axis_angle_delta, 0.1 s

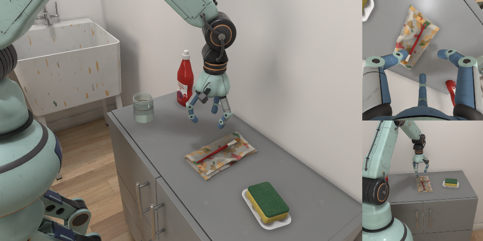R 470 -243 940, 1 0 -100, -8 100 0, 70, tips 0 -43 145, 37 22 146, -37 21 145. Camera 46 -724 1380, 45 68 -58, 84 -54 2

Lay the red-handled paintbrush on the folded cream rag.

done
